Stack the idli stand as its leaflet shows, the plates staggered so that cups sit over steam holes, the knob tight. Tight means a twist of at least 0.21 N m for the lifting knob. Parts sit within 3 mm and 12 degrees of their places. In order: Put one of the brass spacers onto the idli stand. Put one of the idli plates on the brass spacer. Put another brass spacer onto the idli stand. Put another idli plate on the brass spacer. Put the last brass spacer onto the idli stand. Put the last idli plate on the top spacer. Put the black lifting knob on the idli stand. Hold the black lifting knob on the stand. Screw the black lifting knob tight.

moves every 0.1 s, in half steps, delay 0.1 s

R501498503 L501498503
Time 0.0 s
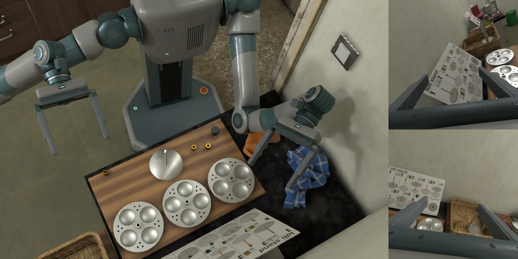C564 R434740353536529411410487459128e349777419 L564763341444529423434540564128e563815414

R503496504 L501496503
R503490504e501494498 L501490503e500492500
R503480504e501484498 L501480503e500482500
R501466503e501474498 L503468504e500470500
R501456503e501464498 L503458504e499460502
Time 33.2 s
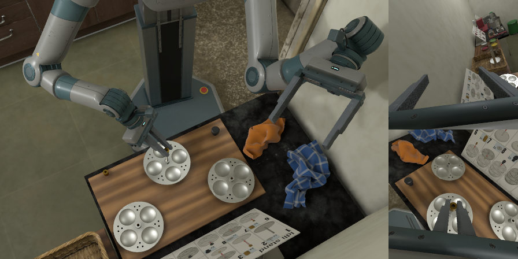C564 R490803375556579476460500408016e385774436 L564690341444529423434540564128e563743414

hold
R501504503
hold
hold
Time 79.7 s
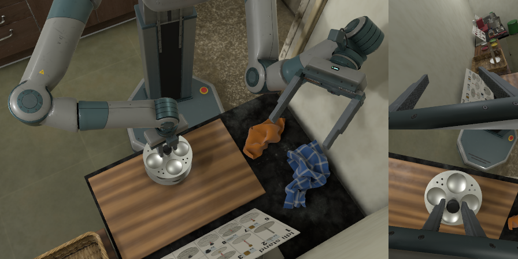C564 R490802376500600500574500568041e407714372 L564690341444529423434540564128e563743414

R501498503500440500500
R501496503500476500500
hold
hold
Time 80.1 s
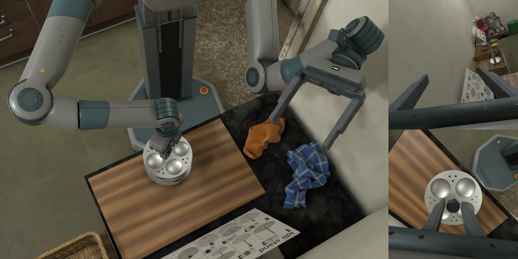C564 R490801376500600500545500589041e408713371 L564690341444529423434540564128e563743414

hold
R501500503500546500460
R501502503500592500500
R501502503500630500500
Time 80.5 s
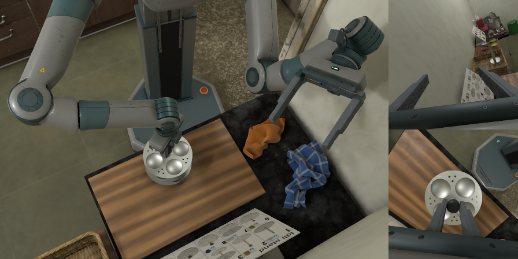C564 R490801376500600500554500584031e408713371 L564690341444529423434540564128e563743414

R501504503500646500500
R501504503500652500500
R501506503500652500500e496536512
R501506503500652500500
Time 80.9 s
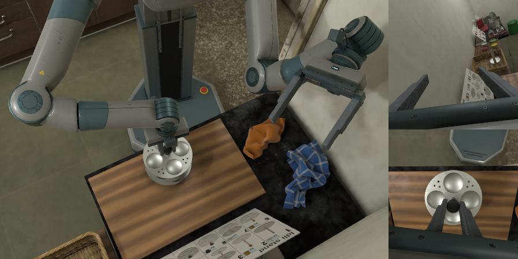C564 R490801376500600500599500512030e406719374 L564690341443529423434540564128e563743414

R501506503500652500500
R501506503500654500500
R501506503500654500500
R501506503500654500500
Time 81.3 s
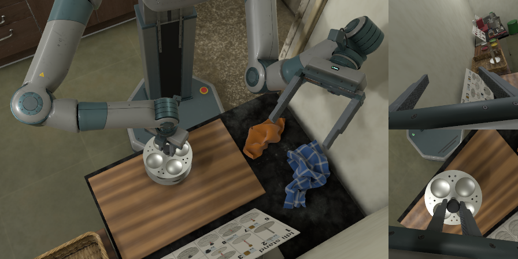C564 R490801376500600500576500435030e406725376 L564690341444529423434540564128e563743414

R501506503500652500500
R501506503500652500500
R501506503500652500500e501538516
R501506503500652500500
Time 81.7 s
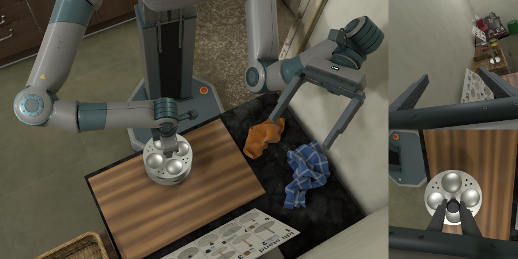C564 R490801376500600500503500400030e405731378 L564690341444529423434540564128e563743414

R501506503500652500500
R501506503500654500500
R501506503500654500500
R501506503500654500500
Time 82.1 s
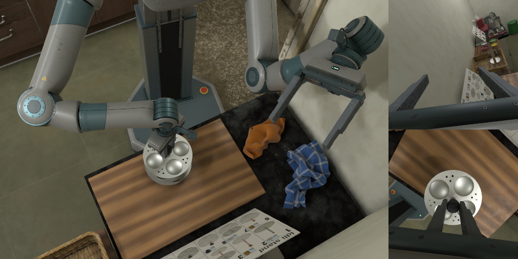C564 R490801376500600500428500431030e405737381 L564690341444529423434540564128e563743414

R501506503500652500500
R501506503500652500500
R501506503500652500500
R501506503500652500500
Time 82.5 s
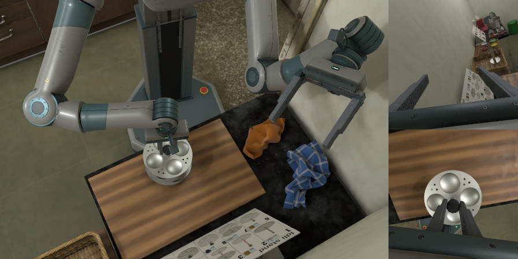C564 R490802376500600500400500506030e406744385 L564690341444529423434540564128e563743414

R501506503500654500500
R501506503500654500500e514550531
R501506503500646500500
R501506503500606500500
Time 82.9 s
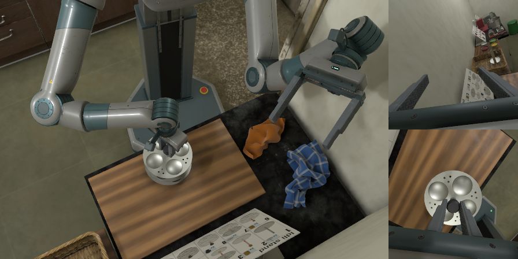C564 R490802376500600500437500578030e408752390 L564690341444529423434540564128e563743414

R501506503500562500500
hold
hold
hold
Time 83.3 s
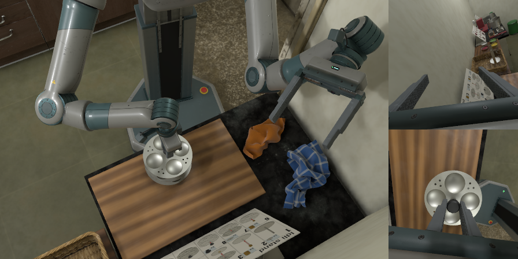C564 R490802376500600500460500591030e409754391 L564690342444529423434540564128e563743414

hold
R501504503500454500511
R501502503500406500500
R501500503500366500500
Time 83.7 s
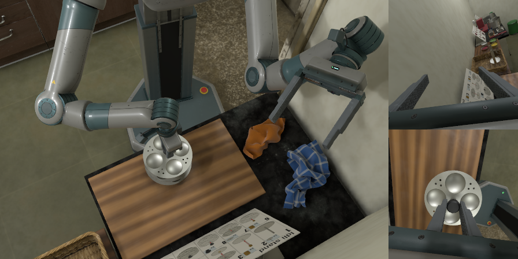C564 R490802376500600500444500583041e409753390 L564690341444529423434540564128e563743414

R499494502500352500500
R501492503500348500500
R501494503500346500500
R501496503500346500500
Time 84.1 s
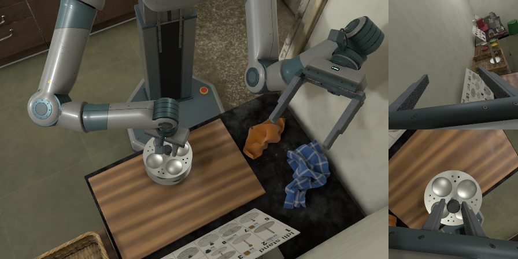C564 R490802376499600500403500525041e407747387 L564690341444529423434540564128e563743414

R501498503500346500500
R501498503500346500500
R499498502500346500500
R499498502500346500500
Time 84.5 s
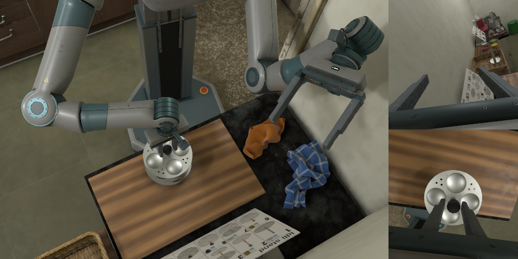C564 R490802376500600499424499435041e406738382 L564690341444529423434540564128e563743414

R501498503502346501500e498452477
R500498504502346501500
R501498503502346501500
R501498503502346501500
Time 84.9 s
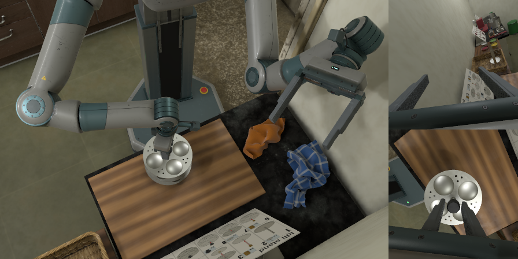C564 R490802376500600499488499401041e405732379 L564690341444529423434540564128e563742414

R501498503500346500500
R501498503500346500500
R501498503500346500500
R501498503502346501500
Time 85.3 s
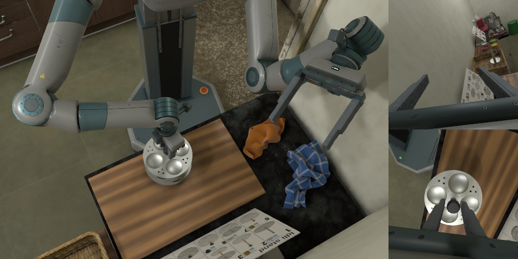C564 R490802376500600499574500433041e406725376 L564690341444529423434540564128e563742414

R501498503502346501500
R501498503502346501500e509458482
R499498502500346500500
R501498503500346500500
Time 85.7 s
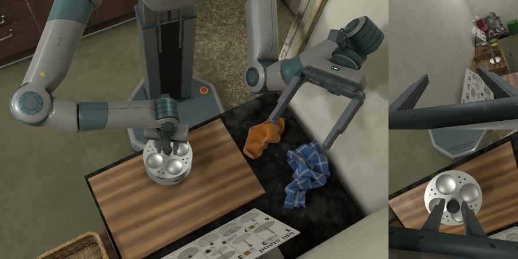C564 R490802376500600500599500511041e406719374 L564690341444529423434540564128e563743414

R501498503500346500500
R501496503500346500500
R501498503500352500500
R501498503499392502500
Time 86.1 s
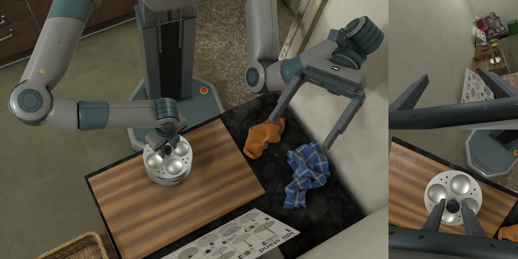C564 R490802376500600500566500575041e407715372 L564690341444529423434540564128e563743414

R501498503499438502500
hold
hold
hold
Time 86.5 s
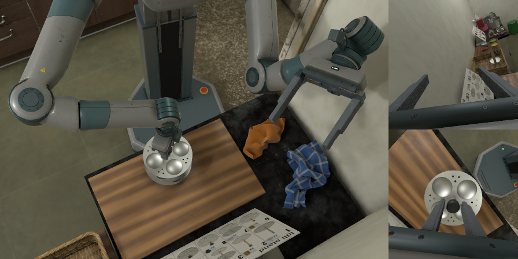C564 R490802376500600500534500594041e408712371 L564690341444529423434540564128e563743414

hold
R501498503500548500460
R501500503500594500500
R501502503500634500500
R501502503498648499500e495534511
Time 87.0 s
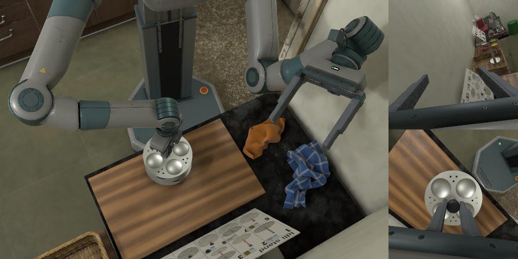C564 R490802376500600500559500581030e408715372 L564690341444529423434540564128e563743414

R501504503498654499500
R501504503498654499500
R501504503498654499500
R501504503500654500500
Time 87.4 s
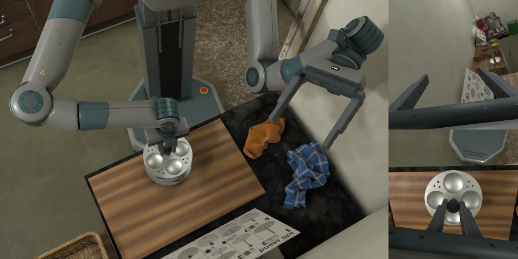C564 R490802376500600500599500511030e406720374 L564690341444529423434540564128e563743414

R501504503500656500500e496536513
R501504503498656499500
R501504503498656499500
R501504503498654499500
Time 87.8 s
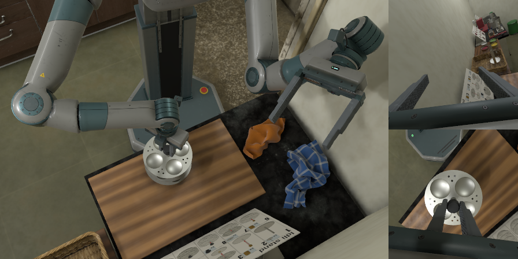C564 R490802376500600500580500441030e406724375 L564690341444529423434540564128e563743414

R501504503498654499500
R501504503498654499500
R501504503498656499500
R501504503498656499500
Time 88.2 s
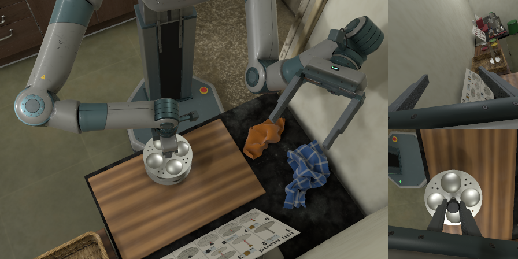C564 R490802376500600500498500400030e405732379 L564690341444529423434540564128e563743414

R501504503498656499500e501542521
R501504503498654499500
R501504503497654501500
R501504503499654502500
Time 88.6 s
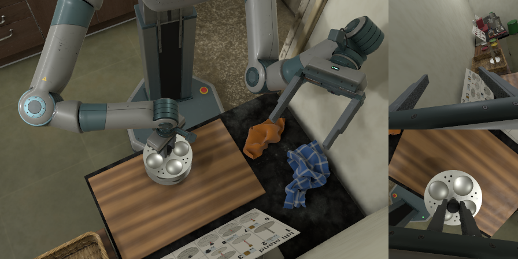C564 R490802376500600500424500435030e405739382 L564690341444529423434540564128e563743414

R501504503500656500500
R501504503500656500500
R501504503499656502500
R501504503500654500500
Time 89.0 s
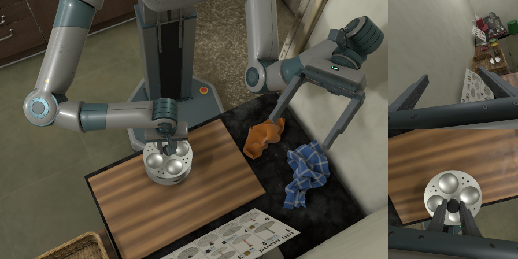C564 R490802376500600500401500515030e406746387 L564690341443529423434540564128e563743414

R501504503500654500500
R501504503500648500500e517548529
R501504503500608500500
R501504503500562500500
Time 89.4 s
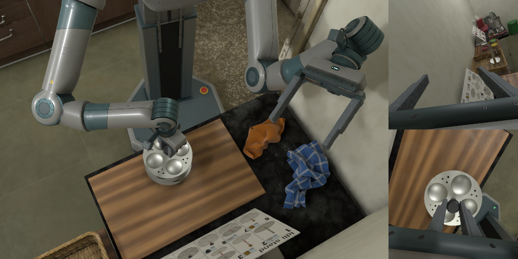C564 R490802376500600500444500583030e409754391 L564690341443529423434540564128e563743414

R501504503500526500500
hold
hold
hold
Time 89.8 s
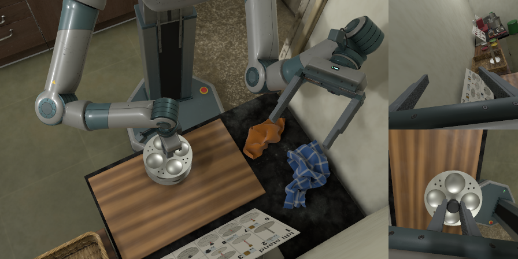C564 R490802376500600500460500592030e409755392 L564690341444529423434540564128e563743414

hold
R501502503500452500511
R501502503500404500500
R502496501500366500500
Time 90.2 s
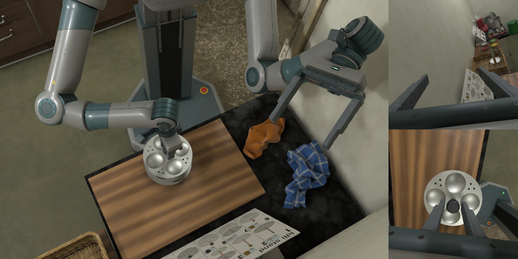C564 R490803376500600500443500582041e408753391 L564690341444529423434540564128e563743414

R499494502500352500500
R501494503500348500500
R501496503500346500500
R501496503500346500500
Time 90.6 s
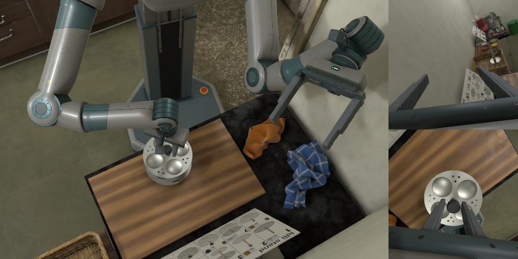C564 R490802376500600500401500514041e406745386 L564690341444529423434540564128e563743414

R501498503500346500500
R501498503500346500500
R498498504500346500500
R499496502500346500500
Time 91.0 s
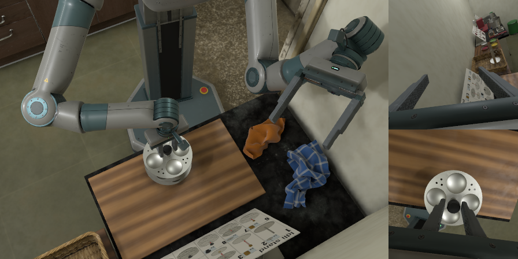C564 R490802376500600500424500435041e405738382 L564690341444529423434540564128e563743414

R501498503500346500500e500452478
R501498503502346501500
R501498503500346500500
R501498503500346500500
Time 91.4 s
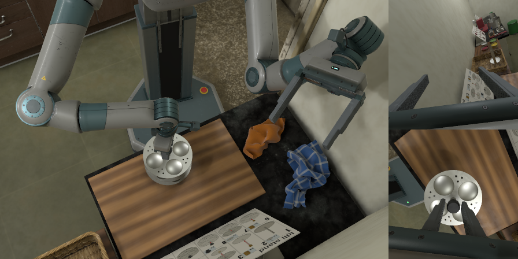C564 R490802376500600500499500400041e405731379 L564690341444529423434540564128e563742414

R501498503500346500500
R501498503500346500500
R499498502500346500500
R501498503500346500500
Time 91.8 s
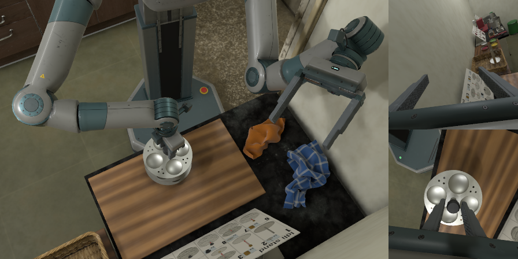C564 R490802376500600500567499426041e405727377 L564690341444529423434540564128e563742415

R501498503501346503500
R501496503499346502500
R501498503499346502500e513460482
R501498503500346500500
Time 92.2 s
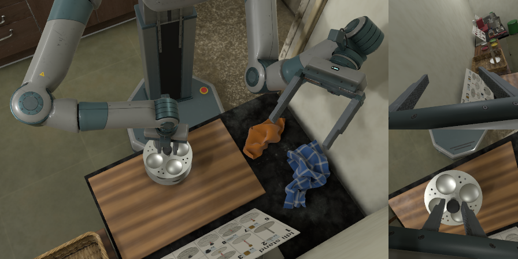C564 R490802376500600500599500512041e406720374 L564690341444529423434540564128e563742414

R501498503500346500500
R501496503502346501500
R501498503499354502500
R499496502499392502500
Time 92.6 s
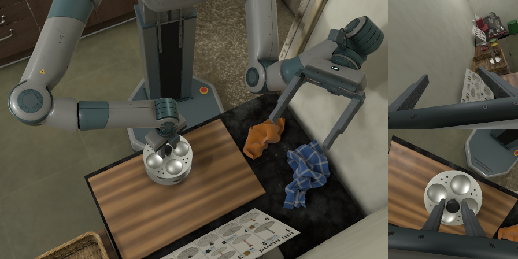C564 R490802376500600500557500582041e408714372 L564690341444529423434540564128e563743414

R501498503
hold
hold
hold
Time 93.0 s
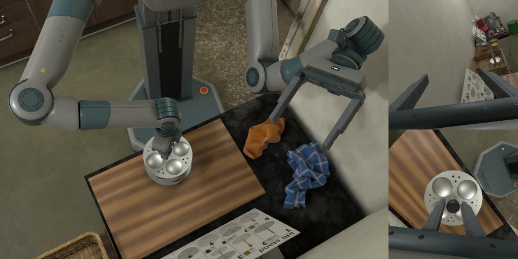C564 R490802376500600500534500594041e408712371 L564690341444529423434540564128e563743414

hold
R501498503500546500460
R501500503500594500500
R501502503500634500500
R501502503500648500500e495534511
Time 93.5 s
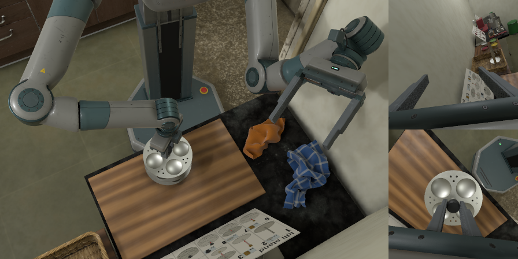C564 R490802376500600500558500581030e408715372 L564690341444529423434540564128e563743414

R501504503500652500500
R501504503500654500500
R501504503498656499500
R501504503498656499500
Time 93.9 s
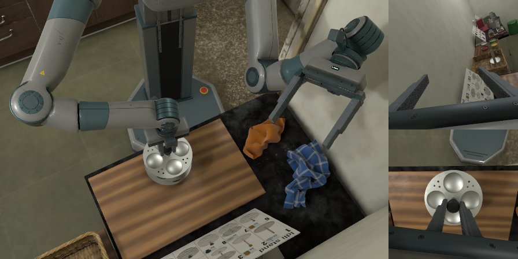C564 R490802376500600500599500512030e406720374 L564690342444529423434540564128e563743414

R501504503498656499500e496536513
R501504503498654499500
R501504503498654499500
R501504503498654499500
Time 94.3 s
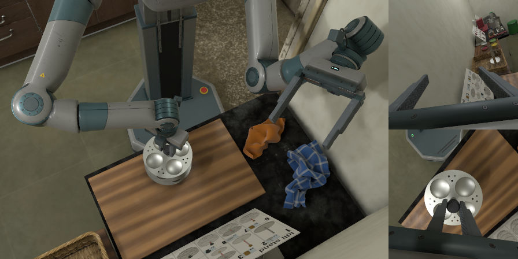C564 R490802376500600500581500441030e406724376 L564690341444529423434540564128e563743414

R501504503498656499500
R501504503498656499500
R501504503498656499500
R501504503498656499500
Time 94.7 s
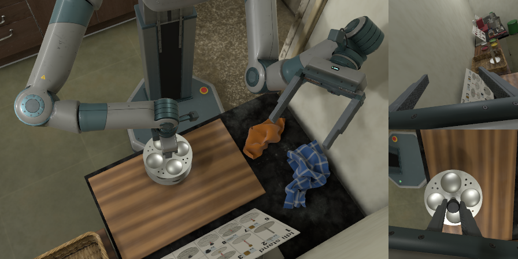C564 R490802376500600500509500400030e405731378 L564690341444529423434540564128e563743414

R501504503498654499500
R501504503498654499500e505542521
R501504503498654499500
R501504503497656501500
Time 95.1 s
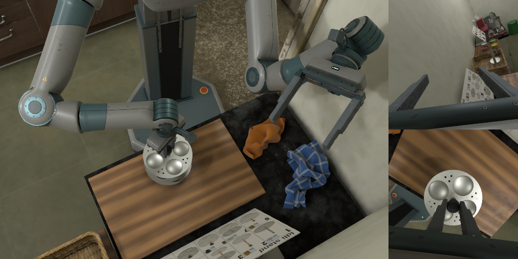C564 R490802376500600500424500435030e405739382 L564690341444529423434540564128e563743414

R501504503499656502500
R501504503499656502500
R501504503499656502500
R501504503499654502500
